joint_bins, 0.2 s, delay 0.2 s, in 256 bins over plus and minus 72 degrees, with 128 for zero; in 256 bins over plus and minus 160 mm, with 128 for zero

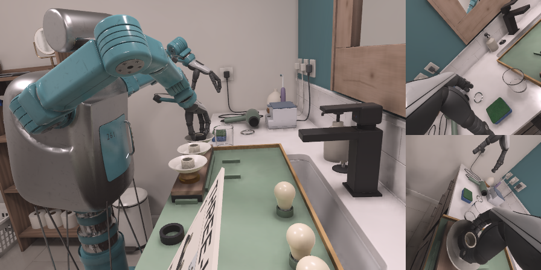R joints 126 17 -112 114 82 -37 43, 425 54 111, 1 -1 -100, 48 88 0, 42, tips 15 17 124, 24 74 125, 7 75 125. L joints 121 81 -81 129 -96 87 -132, 428 334 226, 0 0 -100, -100 0 0, 96, tips 15 12 123, 21 -106 124, 4 -106 125. Torso joints 257. Base. Camera 566 -836 368, -14 95 -28, 99 11 -9

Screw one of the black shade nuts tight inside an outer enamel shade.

129 116 131 126 128 100 169 72 128 128 128 128 128 128 128 128 128 128 128 128 128 128 128 128 255 128 128 128 128 128 128 128 128 128 128 128 128 128
